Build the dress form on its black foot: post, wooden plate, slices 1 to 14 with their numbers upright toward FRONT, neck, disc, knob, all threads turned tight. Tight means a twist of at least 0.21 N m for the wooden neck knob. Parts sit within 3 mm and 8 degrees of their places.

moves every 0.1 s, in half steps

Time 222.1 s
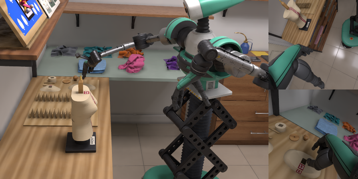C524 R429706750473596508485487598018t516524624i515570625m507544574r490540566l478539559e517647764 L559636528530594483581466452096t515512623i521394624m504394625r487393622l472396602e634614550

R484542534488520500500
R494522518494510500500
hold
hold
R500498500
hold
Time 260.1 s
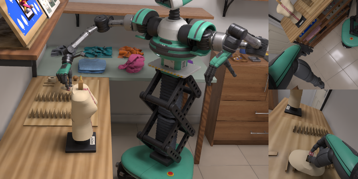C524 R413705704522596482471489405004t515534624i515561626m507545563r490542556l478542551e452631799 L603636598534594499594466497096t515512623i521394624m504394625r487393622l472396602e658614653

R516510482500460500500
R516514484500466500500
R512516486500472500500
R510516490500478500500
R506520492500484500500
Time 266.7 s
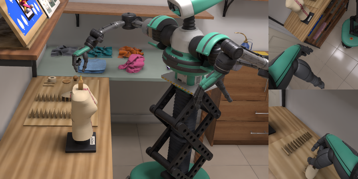C524 R432672690504597475410492457011t515528625i515565625m506543574r490540566l478539560e496621786 L581636537533594491591466475096t515512623i521394624m504394625r487393622l472396602e648614578

hold
hold
hold
hold
hold
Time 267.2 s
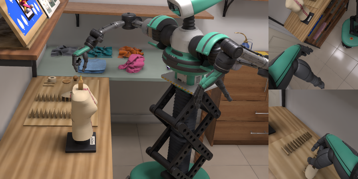C524 R432672690504597475410492457011t515528625i515565625m506543574r490540566l478539560e496621786 L581636538533594491591466475096t515512623i521394624m504394625r487393622l472396602e648614578

hold
hold
R494498500500508500500t500499500i500501500
R488496502500516500500t500493500i500506500
R482496504498528498500t500488500i500512500
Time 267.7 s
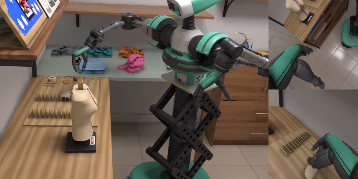C524 R431671690502597474408492462013t515527625i515567625m506543574r490540566l478539560e496621785 L581636538533594491591466475096t515512623i521394624m504394625r487393622l472396602e648614578

R478500508498536498500t500484500i500516500
R478504508498540498500t500483500i500518500
R480506508498540500500t500482500i500517500
R482510508498540500500t500484500i500515500
R484514508498540500500
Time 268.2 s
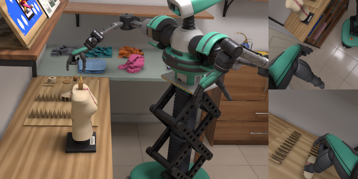C524 R425672692495596473400493493052t515501625i515593626m506543574r490540566l478539560e493622783 L581636538533594491591466475096t515512623i521394624m504394625r487393622l472396602e648614578

R488518508498540498500
R490520510496540498500
R492524510496540500500
R492528510498540500500
R494530510498540500500
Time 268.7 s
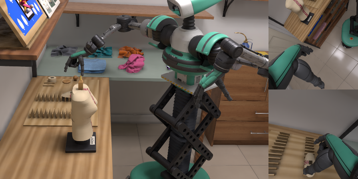C524 R422678695486595474404493528059t515496625i515597625m506543574r490540566l478539560e488624778 L581636538533594491591466475096t515512623i521394624m504394625r487393622l472396602e648614578

R496530510498540500500
R496532510498540500500
R496532508496540500500
R496532508496540498500
R496532510496540500500e478508466
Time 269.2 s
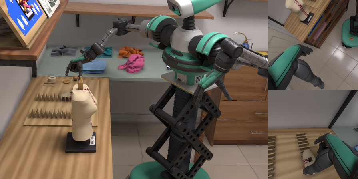C524 R421686697477595477419495559059t515496625i515597625m506543574r490540566l478539560e483627771 L581636538533594491591466475096t515512623i521394624m504394625r487393622l472396602e648614578

R496532510498540500500
R496532510498540500500
R496532508498540498500
R496532508496540498500
R496530508496540500500
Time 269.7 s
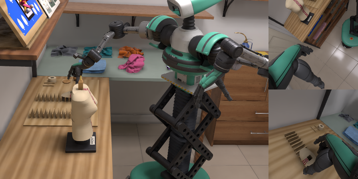C524 R420694700471594484444497583059t515496625i515597625m506543574r490540566l478539560e479631763 L581636538533594491591466475096t515512623i521394624m504394625r487393622l472396602e648614578

R496532510498540500500
R496532510498540500500
R494532510498540500500
R494532508496540500500
R496530508496538500500
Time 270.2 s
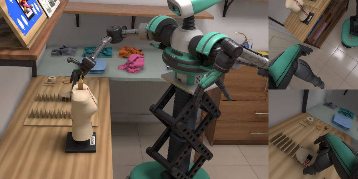C524 R418702703466594493476499597059t515496625i515597625m506543574r490540566l478539560e476636754 L581636538533594491591466475096t515512623i521394624m504394625r487393622l472396602e648614578

R498524506498530498500
R498516504498520500500
R498508502500510500500
R500502502500504500500
hold
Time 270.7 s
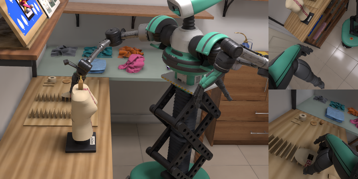C524 R418706704466594498492500600059t515496625i515597625m506543574r490540566l478539560e475638750 L581636538533594491591466475096t515512623i521394624m504394625r487393622l472396602e648614578

hold
hold
R502524500e500500496
R506546500
R506558500500498500500
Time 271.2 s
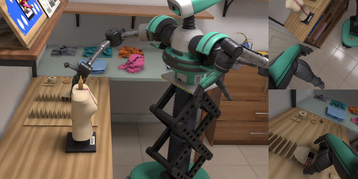C524 R419711704466594497492500600059t515496625i515597625m506543574r490540566l478539560e475639749 L581636538533594491591466475096t515512623i521394624m504394625r487393622l472396602e648614578

R504550502
R502530502
R502512500
hold
hold
Rt500501500i500497500
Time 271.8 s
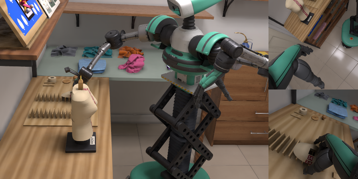C524 R419717704466594497491500600059t515496625i515597625m506543574r490540566l478539560e475642748 L581636538533594491591466475096t515512623i521394624m504394625r487393622l472396602e648614578

Rt500503500i500495500
hold
Rt500503500i500496500
Rt500503500i500495500
hold
Rt500502500i500496500
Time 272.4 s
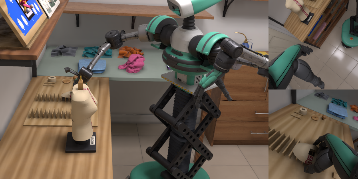C524 R419717704466594497491500600049t515501625i515588625m506543574r490540566l478539560e475642748 L581636538533594491591466475096t515512623i521394624m504394625r487393622l472396602e648614578

Rt500502500i500495500
hold
Rt500502500i500501500
Rt500502500
hold
Rt500502500
Rt500502500
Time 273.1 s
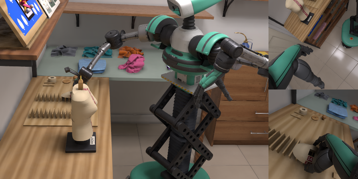C524 R419717704466594497491500600046t515505625i515588625m506543574r490540566l478539560e475642748 L581636538533594491591466475096t515512623i521394624m504394625r487393622l472396602e648614578

hold
Rt500502500
hold
Rt500502500
hold
Rt500502500
Rt500502500
Rt500499500
Rt500504500i500493500m500500499l501500499
Rt501511500i501487500m500500497r500500497l501500497
Rt501517499i501482499
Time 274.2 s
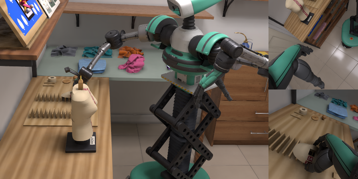C524 R419717704466594497491500600042t515507625i515586626m506543572r490540564l479539558e475642748 L581636538533594491591466475096t515512623i521394624m504394625r487393622l472396602e648614578

Ri501484499m500500497r500500497l501500497
Rt501518499i501483499m500500497r500500497l501501497
Rt501518498m500500497
Rm500500497r500500497l500500498
Rm500500497r500501497l500500498
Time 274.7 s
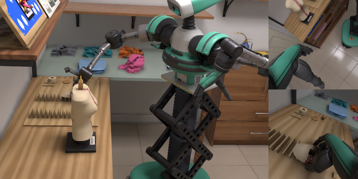C524 R419717704466594497491500600041t515508625i515585626m506543568r490540560l479539554e475642748 L581636538533594491591466475096t515512623i521394624m504394625r487393622l472396602e648614578

R500496500
R500490500m501500497r500501498l500501498
R500484500
R500480500
R500464496i501482499m500501498r500501499l500501499
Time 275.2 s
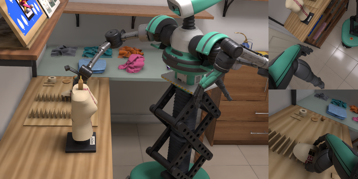C524 R419714704466594497491500600041t515509624i515586626m507544564r490541557l478540552e475641749 L581636538533594491591466475096t515512623i521394624m504394625r487393622l472396602e648614578

R504440490500496500500
R508422480500492500500
R512416470500486500500t500517499r500501499e494468506
R515414454500482500500e492468498
R519412442500476500500e490470488
